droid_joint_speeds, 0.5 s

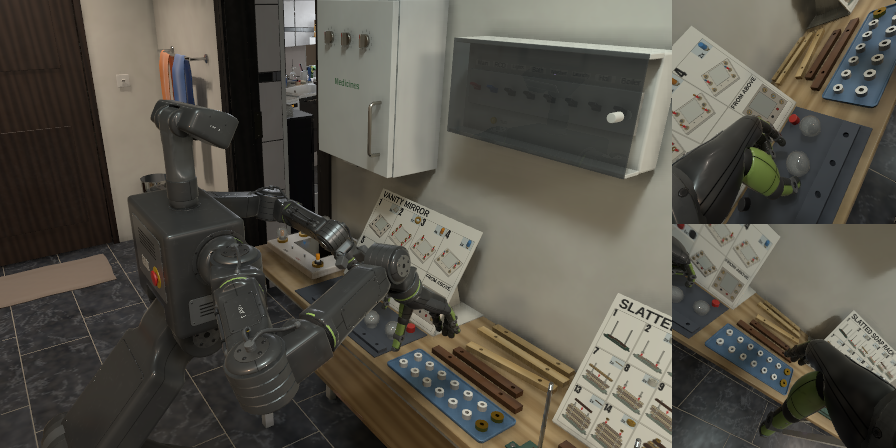R joints 92 112 -75 128 -92 68 -161, 322 -442 207, -1 0 -100, 100 -1 -1, 96, tips 15 -12 123, 21 106 124, 4 106 125, -13 107 122, -28 104 102. L joints 78 9 -89 98 46 -71 62, 459 -110 69, -1 0 -100, -85 52 0, 33, tips 15 -13 125, 15 -80 126, 7 -44 74, -10 -40 66, -21 -39 60. Torso joints 355. Base. Camera -329 -1118 831, 51 77 -38, 83 -56 0

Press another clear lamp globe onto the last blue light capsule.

[0.00, 0.00, 0.00, 0.00, 0.00, 0.00, 0.00, 0.00, 0.000, 0.000, 0.000, 0.000, 0.000, 0.000, 0.000, 0.000, 0.000, 0.000, 0.000, 0.000, 0.000, 0.000, 0.000, -0.08, 0.00, -0.05, -0.05, -0.09, 0.07, 0.00, 0.65, 0.000, 0.000, 0.000, 0.000, 0.000, 0.000, 0.000, 0.000, 0.000, 0.000, 0.000, 0.000, 0.000, 0.000, 0.000, 0.000, 0.000, 0.000, 0.000]
